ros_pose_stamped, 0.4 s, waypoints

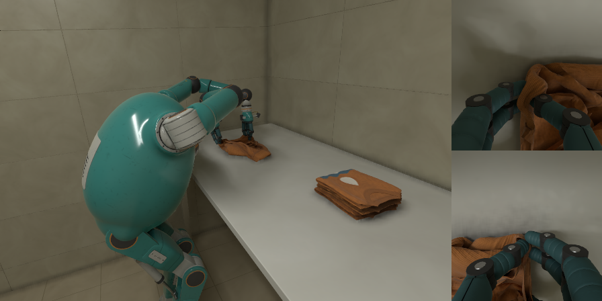R 387 271 51, 23 3 -97, 1 100 3, 0, tips 0 -5 147, 12 6 147, -12 8 148. L 569 270 40, -1 -13 -99, -1 -99 13, 0, tips 0 7 146, 12 -6 147, -12 -6 147. Base. Camera -102 -993 490, 36 87 -34, 91 -40 -5
right_pose: {position: {x: 0.3870, y: 0.2710, z: 0.0506}, orientation: {x: 0.004, y: 0.993, z: 0.014, w: 0.115}}
right_gripper: {position: 0.0000}
right_thumb: {thumb_x: 0.0000, thumb_y: -0.0049, thumb_z: 0.1471}
right_index: {index_x: 0.0115, index_y: 0.0059, index_z: 0.1473}
right_middle: {middle_x: -0.0115, middle_y: 0.0084, middle_z: 0.1484}
left_pose: {position: {x: 0.5695, y: 0.2703, z: 0.0396}, orientation: {x: 0.998, y: -0.004, z: -0.003, w: 0.066}}
left_gripper: {position: 0.0000}
left_thumb: {thumb_x: 0.0000, thumb_y: 0.0066, thumb_z: 0.1464}
left_index: {index_x: 0.0115, index_y: -0.0060, index_z: 0.1474}
left_middle: {middle_x: -0.0115, middle_y: -0.0056, middle_z: 0.1471}
base: {forward: 0.0000, left: 0.0000, turn_left: 0.000}

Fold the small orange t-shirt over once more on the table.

right_pose: {position: {x: 0.3763, y: 0.2705, z: 0.0523}, orientation: {x: 0.000, y: 0.994, z: 0.014, w: 0.109}}
right_thumb: {thumb_x: 0.0000, thumb_y: 0.0022, thumb_z: 0.1440}
right_index: {index_x: 0.0115, index_y: 0.0004, index_z: 0.1448}
right_middle: {middle_x: -0.0115, middle_y: -0.0001, middle_z: 0.1449}
left_pose: {position: {x: 0.5712, y: 0.2703, z: 0.0400}, orientation: {x: 0.998, y: -0.003, z: -0.001, w: 0.067}}
left_thumb: {thumb_x: 0.0000, thumb_y: -0.0211, thumb_z: 0.1293}
left_index: {index_x: 0.0115, index_y: 0.0158, index_z: 0.1360}
left_middle: {middle_x: -0.0115, middle_y: 0.0152, middle_z: 0.1355}
base: {forward: -0.0001, left: 0.0000, turn_left: 0.000}
